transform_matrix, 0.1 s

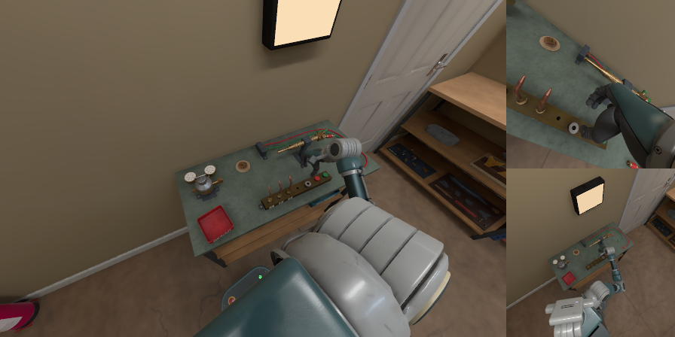R 316 -486 139, -13 6 -99, 97 -22 -14, 43, tips 15 18 124, 24 75 126, 6 76 125, -10 40 66, -21 39 59. Base. Head -35 55. Camera 109 -47 752, 47 -33 -82, -57 -82 0
matrix: 0.226 0.966 -0.125 0.316 0.974 -0.220 0.060 -0.486 0.031 -0.135 -0.990 0.139; gripper: 0.043; thumb: 0.015 0.018 0.124; index: 0.024 0.075 0.126; middle: 0.006 0.076 0.125; ring: -0.010 0.040 0.066; little: -0.021 0.039 0.059
base: 0.000 0.000 0.000
head: -0.612 0.959

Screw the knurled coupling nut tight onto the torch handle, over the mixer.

matrix: 0.320 0.947 -0.029 0.306 0.938 -0.313 0.147 -0.489 0.130 -0.074 -0.989 0.126; gripper: 0.042; middle: 0.006 0.075 0.125; ring: -0.010 0.040 0.065
